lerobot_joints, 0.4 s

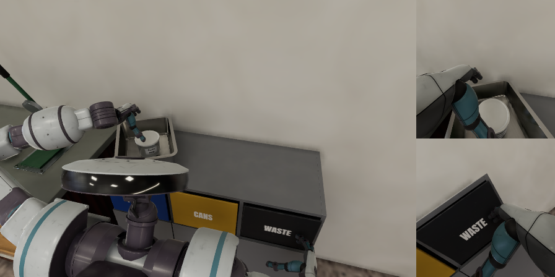R joints 98 113 -119 139 -75 -30 -147, 429 -396 762, 54 71 -45, 79 -61 -1, 119, tips 21 -28 144, 30 144 145, 6 144 146. L joints 148 74 -94 134 57 -78 103, 682 283 1065, 37 -28 -88, -82 -54 -17, 119, tips 21 30 142, 29 -147 142, 6 -146 144. Torso joints 291. Camera -163 -262 1721, 77 21 -61, 26 -97 -1
{"right_j1.pos": 98.5, "right_j2.pos": 113.0, "right_j3.pos": -119.4, "right_j4.pos": 138.5, "right_j5.pos": -75.3, "right_j6.pos": -29.9, "right_j7.pos": -147.1, "right_grip.pos": 100, "right_thumb_x.pos": 21.2, "right_thumb_y.pos": -28.0, "right_thumb_z.pos": 143.8, "right_index_x.pos": 29.9, "right_index_y.pos": 144.0, "right_index_z.pos": 144.8, "right_middle_x.pos": 5.5, "right_middle_y.pos": 143.9, "right_middle_z.pos": 146.1, "left_j1.pos": 148.1, "left_j2.pos": 74.1, "left_j3.pos": -94.3, "left_j4.pos": 133.7, "left_j5.pos": 57.3, "left_j6.pos": -77.8, "left_j7.pos": 102.8, "left_grip.pos": 100, "left_thumb_x.pos": 21.3, "left_thumb_y.pos": 29.8, "left_thumb_z.pos": 142.2, "left_index_x.pos": 29.4, "left_index_y.pos": -147.2, "left_index_z.pos": 142.4, "left_middle_x.pos": 5.5, "left_middle_y.pos": -146.3, "left_middle_z.pos": 144.1, "t1.pos": 291.3}

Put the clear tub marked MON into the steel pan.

{"right_j1.pos": 98.4, "right_j2.pos": 112.9, "right_j3.pos": -119.4, "right_j4.pos": 138.5, "right_j5.pos": -75.1, "right_j6.pos": -29.9, "right_j7.pos": -147.3, "right_grip.pos": 100, "right_thumb_x.pos": 21.3, "right_thumb_y.pos": -27.3, "right_thumb_z.pos": 143.7, "right_index_x.pos": 30.0, "right_index_y.pos": 144.0, "right_index_z.pos": 144.8, "right_middle_x.pos": 5.6, "right_middle_y.pos": 143.7, "right_middle_z.pos": 146.1, "left_j1.pos": 150.6, "left_j2.pos": 73.6, "left_j3.pos": -91.2, "left_j4.pos": 132.1, "left_j5.pos": 62.2, "left_j6.pos": -80.3, "left_j7.pos": 99.8, "left_grip.pos": 100, "left_thumb_x.pos": 21.6, "left_thumb_y.pos": 29.8, "left_thumb_z.pos": 141.5, "left_index_x.pos": 30.4, "left_index_y.pos": -145.7, "left_index_z.pos": 143.1, "left_middle_x.pos": 5.6, "left_middle_y.pos": -146.4, "left_middle_z.pos": 144.1, "t1.pos": 292.0}
